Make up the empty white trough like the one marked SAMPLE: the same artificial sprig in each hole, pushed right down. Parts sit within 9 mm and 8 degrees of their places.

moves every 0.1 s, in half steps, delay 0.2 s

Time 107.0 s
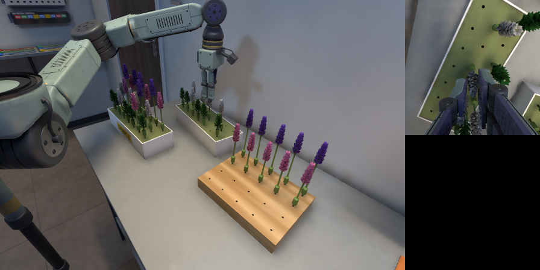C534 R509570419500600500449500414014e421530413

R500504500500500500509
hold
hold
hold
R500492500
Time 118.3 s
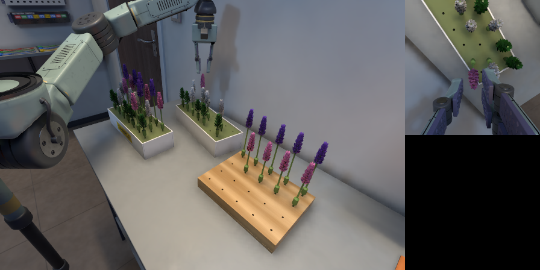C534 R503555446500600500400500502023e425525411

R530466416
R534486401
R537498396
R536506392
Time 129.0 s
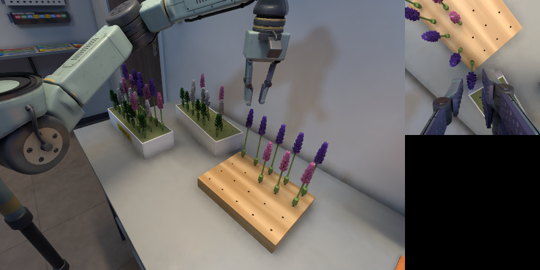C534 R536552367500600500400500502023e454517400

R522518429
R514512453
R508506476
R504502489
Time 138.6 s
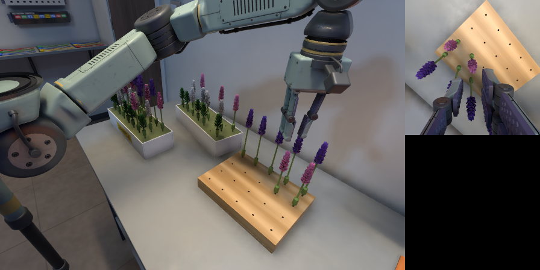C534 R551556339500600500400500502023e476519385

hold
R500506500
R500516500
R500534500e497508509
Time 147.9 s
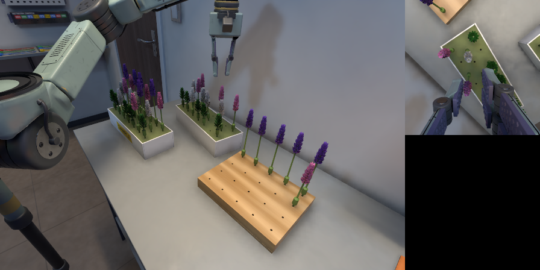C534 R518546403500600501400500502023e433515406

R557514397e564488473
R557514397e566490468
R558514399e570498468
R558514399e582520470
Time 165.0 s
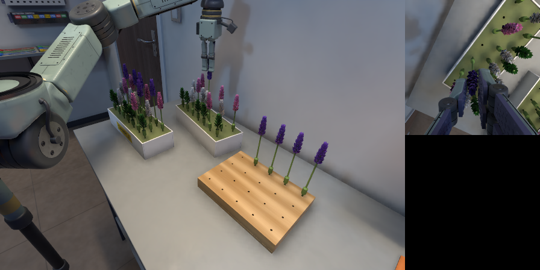C534 R508552437500600500464500407014e427518408

R500520500
R500512500
hold
hold
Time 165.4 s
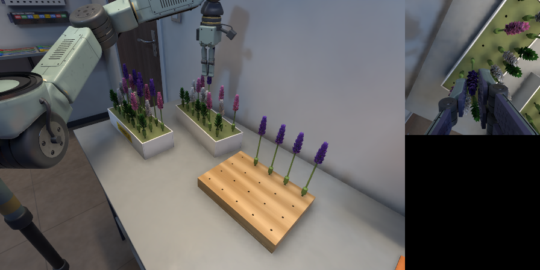C534 R508557437500600500464500407014e426520409

R500502500500500500510
R500502500500500500509
hold
hold
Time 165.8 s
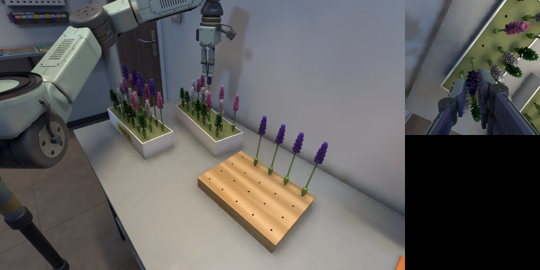C534 R508557437500600500464500407015e426521409

R500494500
R500482500
R500466500
R500452500
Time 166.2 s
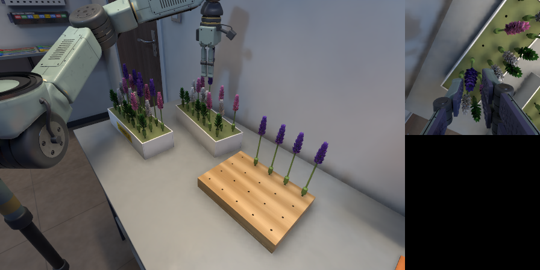C534 R508556437500600500464500407023e425521409

R503444493
R509446482
R518458462
R530474438
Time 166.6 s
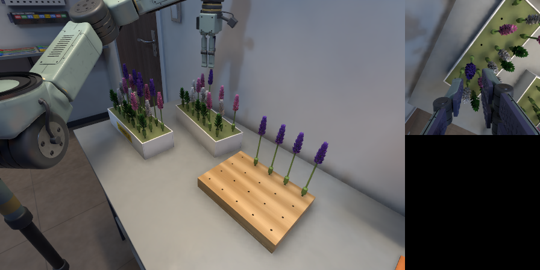C534 R508547437500600500464500407023e428517407

R539492418500500500503
R546502405500500500503
R548510400500500500503
R548514400
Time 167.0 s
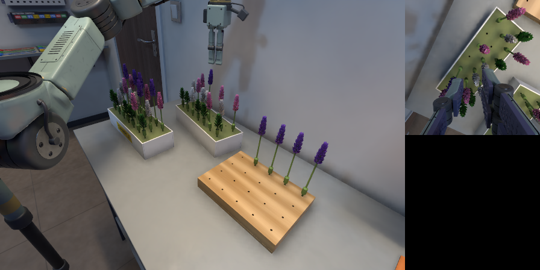C534 R515542423500600500464500407024e432513405

R550516400e534490484
R550518400e545504490
R548518402e552518495
R548518400e555516490
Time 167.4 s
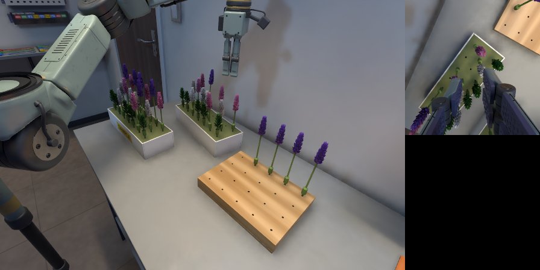C534 R525545403500600501464500407026e438511402

R548520402
R548518400
R547518407
R541516420
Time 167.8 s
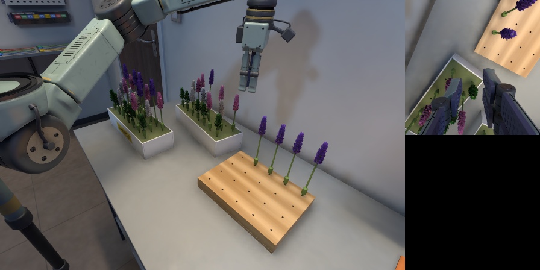C534 R534548385500600500464500407026e448514400

R530512440
R519508460
R511504480
R505502491
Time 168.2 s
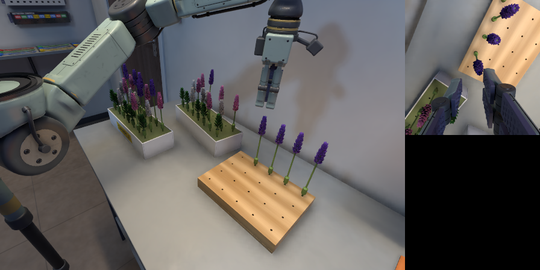C534 R542552368500600500464500407026e459513395

hold
hold
hold
R500510500
R500524500
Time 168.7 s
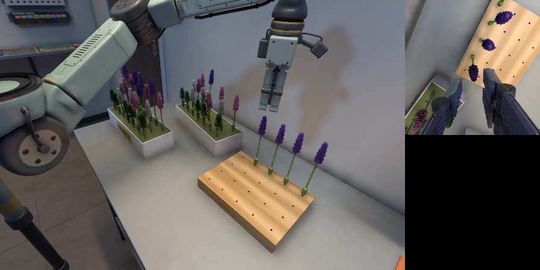C534 R544552366500600500464500407026e460514394

R500544500
R500556500
R498550500
R500534500
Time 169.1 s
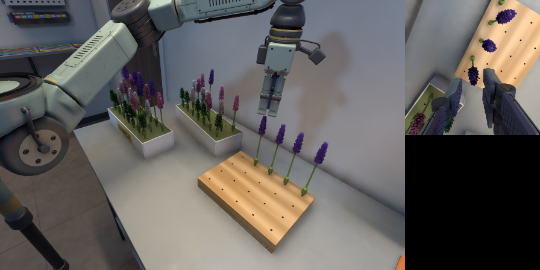C534 R544557365500600500464500407026e460515395

R500516500
hold
hold
R500498500500500500485
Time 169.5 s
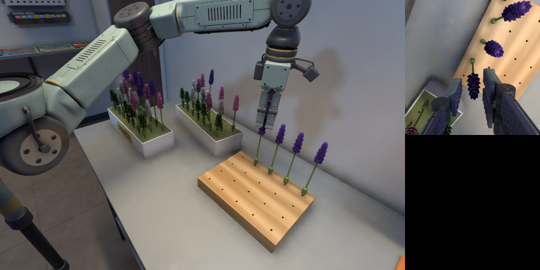C534 R543565365500600500464500407026e460519397

hold
hold
hold
hold
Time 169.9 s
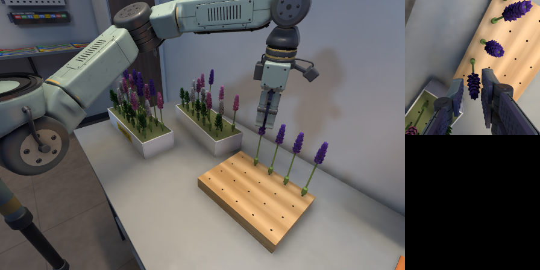C534 R543564366500600500464500407019e460519397

hold
hold
hold
R500488500
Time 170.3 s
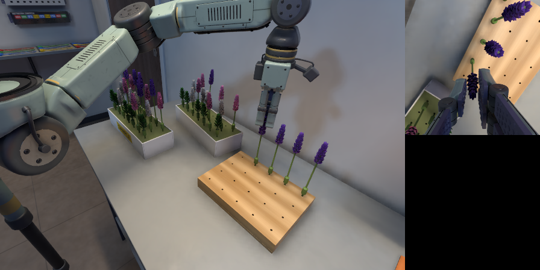C534 R543564366500600500464500407014e460519397

R500474500
R500456500
R500446502
R499438516
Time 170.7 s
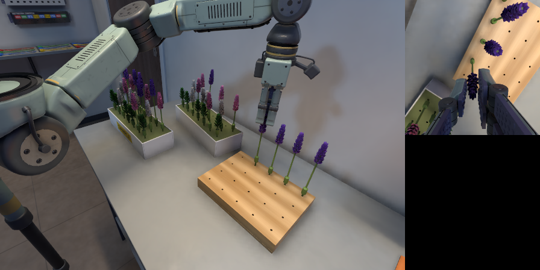C534 R543562366500600500464500407014e460518397

R496438537
R493448568
R490462595
R487478612
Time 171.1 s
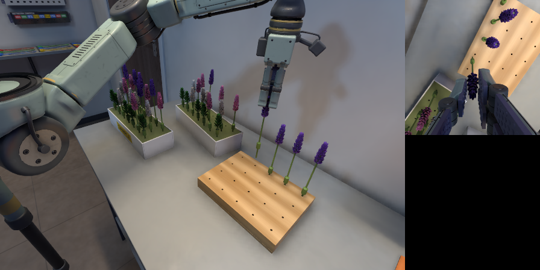C534 R543552368500600500464500407014e460513394

R486490616
R479498613
R473500616
R463500614
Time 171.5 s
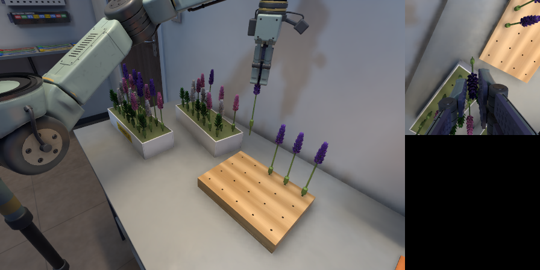C534 R541544387500600499464499407014e455513397

R454502607
R440500600
R430498587
R424492564
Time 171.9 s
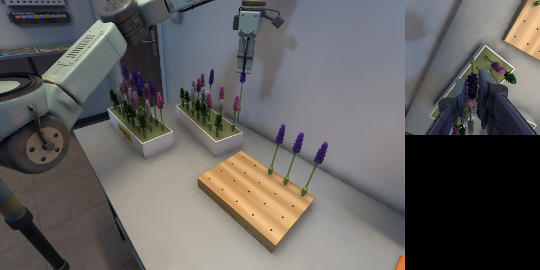C534 R533544413500600500464500407014e449516401

R424492542
R441492522
R463494510
R484496503
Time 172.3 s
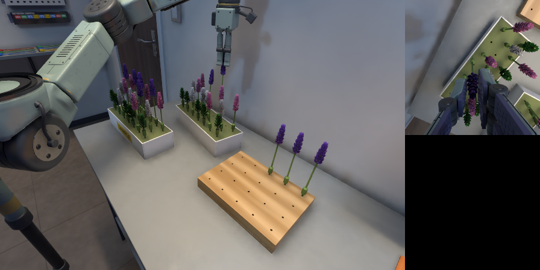C534 R518543427501600500464500407014e437516405

hold
hold
hold
R502518498
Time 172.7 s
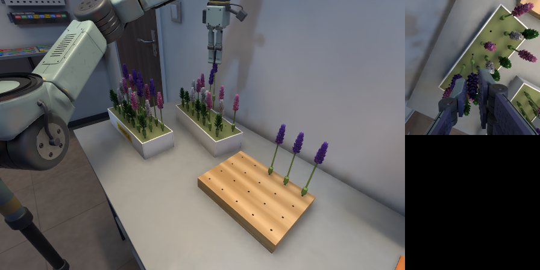C534 R513542428500600500464500407014e432515405

R502534498
R502536500
R502526500
R500524498
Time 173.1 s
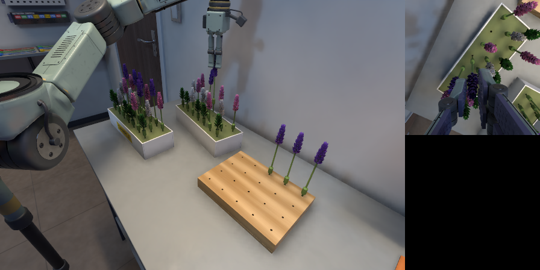C534 R513547428500600500464500407014e431517406

R500522500
hold
R500504500
hold
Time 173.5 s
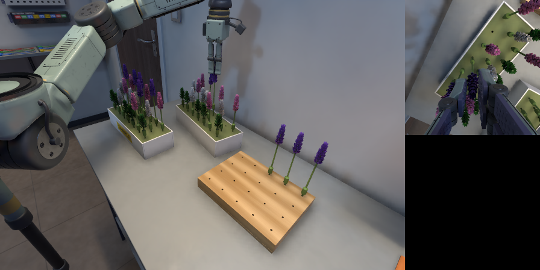C534 R513552428500600500464500407014e430519408

hold
R500512500
R500524500
R500528500
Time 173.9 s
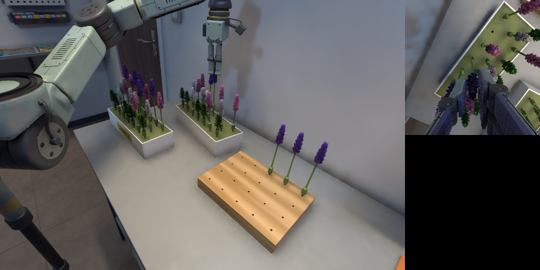C534 R513552428500600500464500407014e430519408

R500522500
hold
hold
R500502500500500500510
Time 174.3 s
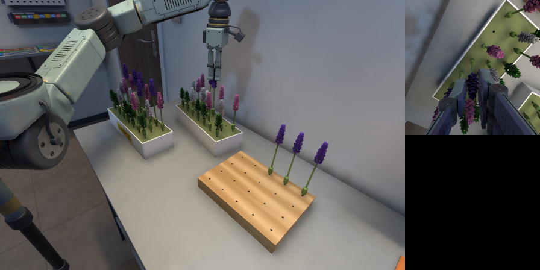C534 R513557428500600500464500407014e429522409

R500502500500500500509
hold
R500500500
R500498500
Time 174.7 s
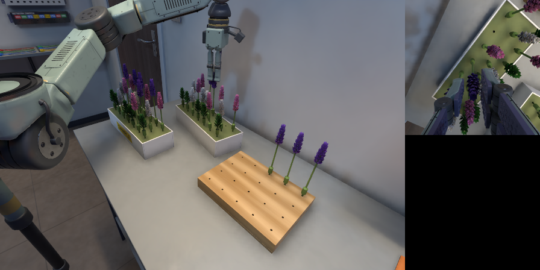C534 R513557428500600500464500407023e428522409

R500488500
R500474500
R502458500
R502448498
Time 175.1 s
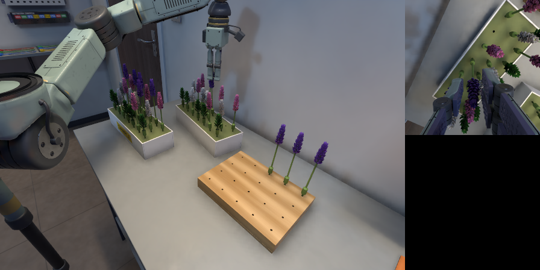C534 R513555428500600500464500407023e429521409

R506444489
R512450474
R528468449
R538484426
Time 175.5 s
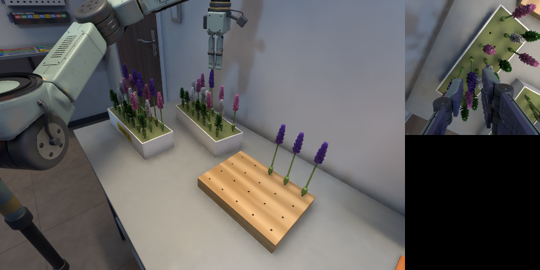C534 R514545427500600500464500407023e431517406

R547500409
R550508402
R550512402
R552514402
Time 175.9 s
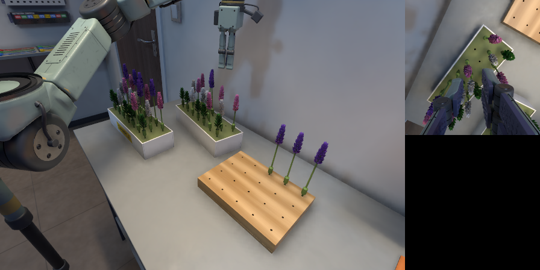C534 R522542411500600500464500407023e437514404

R552516402
R552518402
R552520402
R550520404
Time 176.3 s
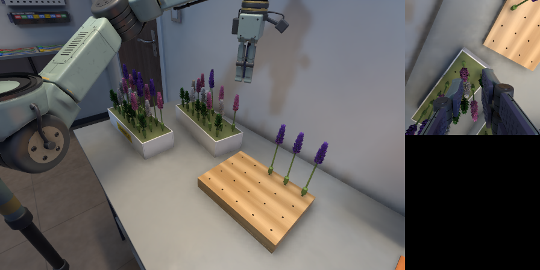C534 R533545390500600500464500407023e446513400

R552518402
R552518402e565508466
R546516415e564522473
R538516428
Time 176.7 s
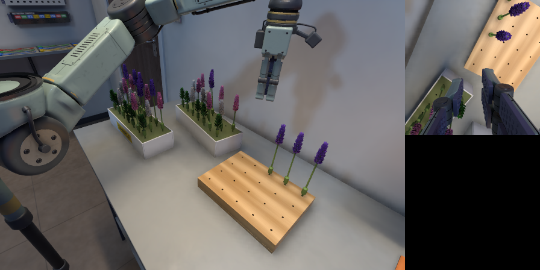C534 R544549370500600500464500407023e459513394

R526510451
R515506469
R508502486
hold
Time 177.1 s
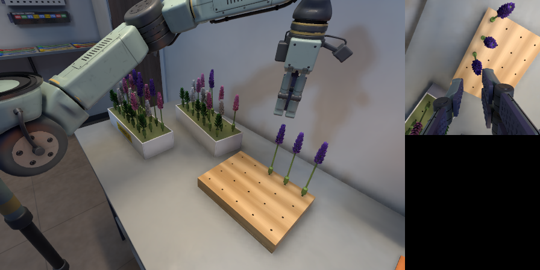C534 R551552357500600500464500407023e470516389

hold
hold
R500510500
R500524500
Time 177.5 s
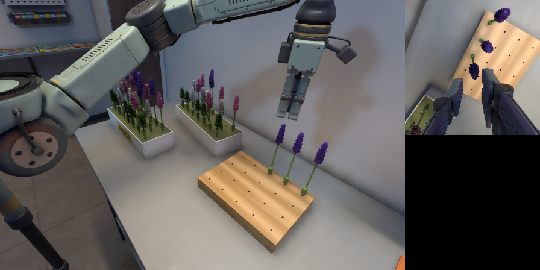C534 R552552356500600500464500407023e471516388

R500544500
R500556500
R498552500
R500536500
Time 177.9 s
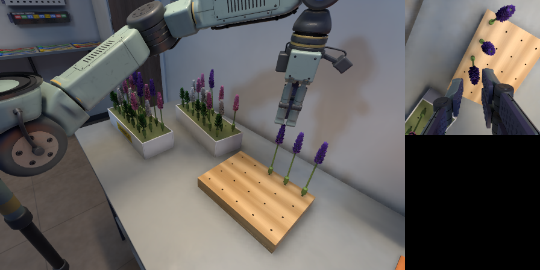C534 R552558356500600500464500407023e471518389

R500516500
R500504500
hold
R500500500500500500488
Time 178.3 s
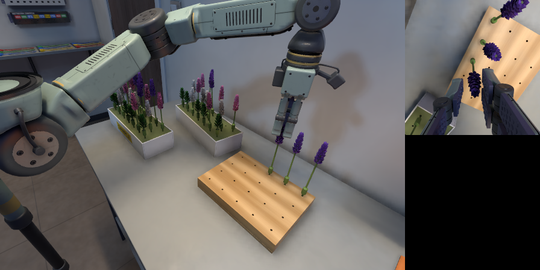C534 R552565356500600500464500407023e470521391

hold
hold
hold
hold
hold
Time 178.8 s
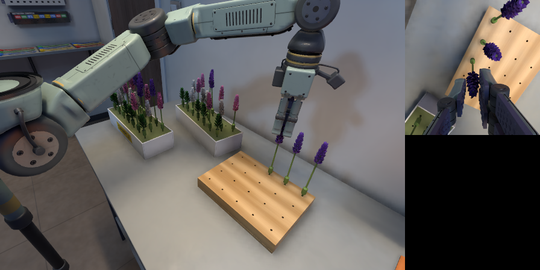C534 R552565356500600500464500407016e470521392

R500500500500500500496
hold
hold
R500486500
R500472500
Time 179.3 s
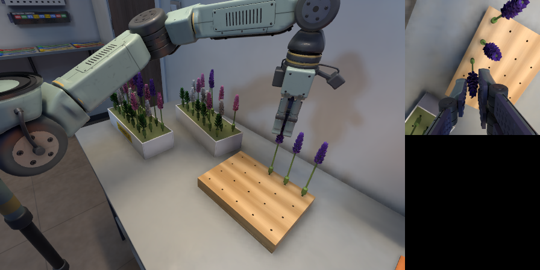C534 R552565356500600500464500407014e470521392

R500456500
R498446502
R497438517500498500500
R494436538500494500500
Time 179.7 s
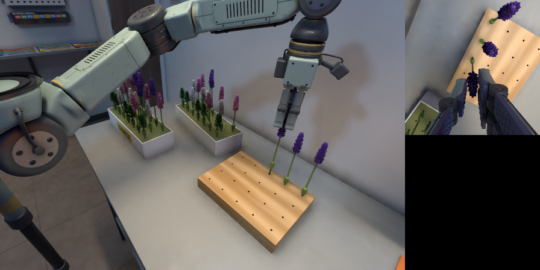C534 R552558356500600500464500407014e470519390

R490448569500490500500
R484462596500488500500
R479478613500484500500
R475488616500482502500
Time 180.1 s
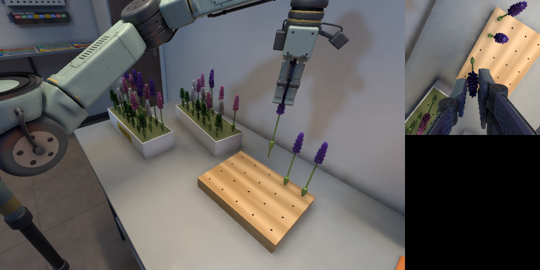C534 R550547366500600500469500405014e468514389

R471494617502482502500
R465498614502482500500
R454500607502482500500
R442500599500484500500
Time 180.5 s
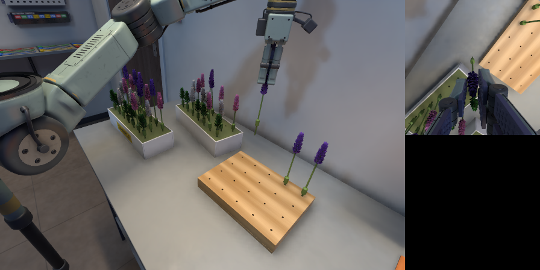C534 R544544390500600500481500402014e461514394

R424500578500484500500
R410498554500486500500
R405494528500488502500
R415492511500492502500
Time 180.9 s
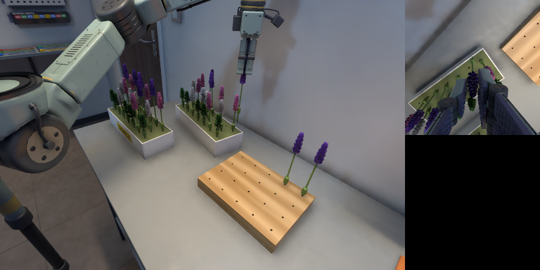C534 R531544408501600500493500400014e449515401

R437494501500494502500
R461496499
R483498497
hold
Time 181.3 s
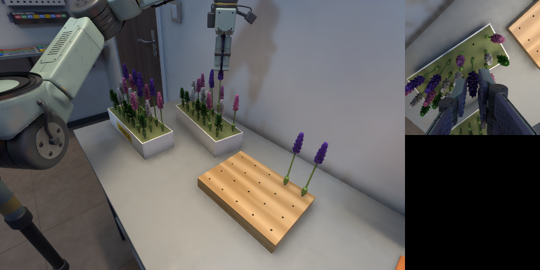C534 R515543411500600501498501400014e431513405

R500500500
hold
R500504500
R502518500
R502530500
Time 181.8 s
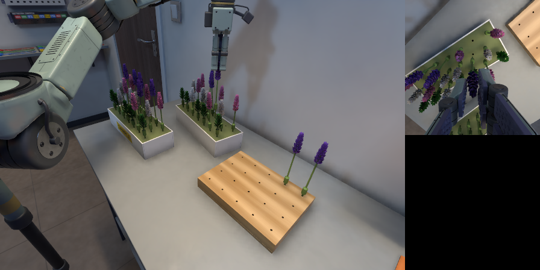C534 R514543410500600500498500400014e429513405

R502534500
R502528498
R500524500
R500520500
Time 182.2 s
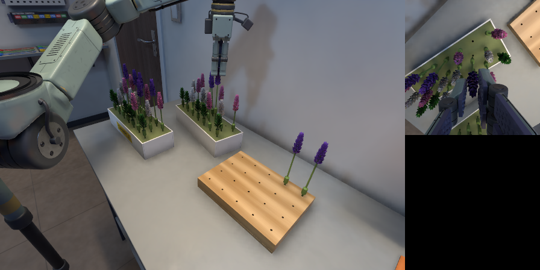C534 R514548410500600500498500400014e429515406

R500514500
hold
hold
hold
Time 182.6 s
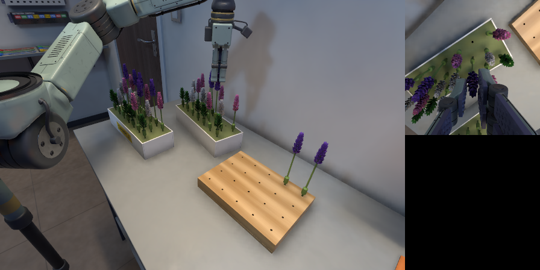C534 R514552410500600500498500400014e428517407

R500512500
R500524500
R500528500
R500520500
R500510500
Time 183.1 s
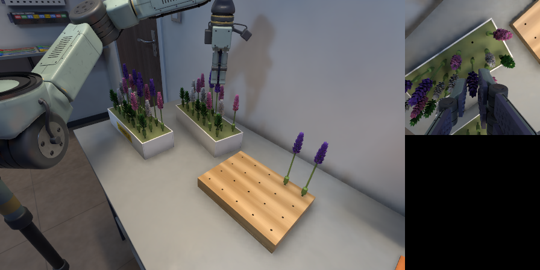C534 R514554410500600500498500400014e427518408

R500504500
hold
hold
R500502500498500500510
R500502500498500500509
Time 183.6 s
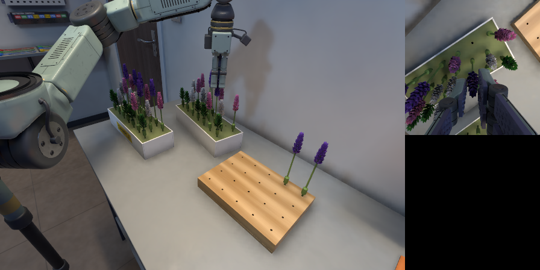C534 R514557410500600500498500400014e427519408

hold
hold
R500500500
hold
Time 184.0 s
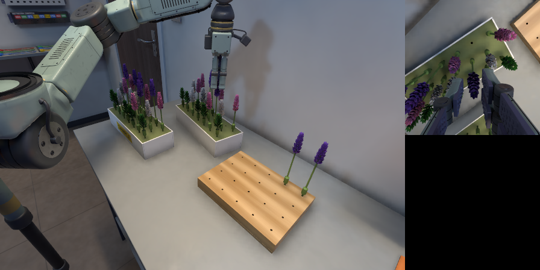C534 R514557410500600500498500400023e427519408

R500494500
R500482500
R500464500
R500452500
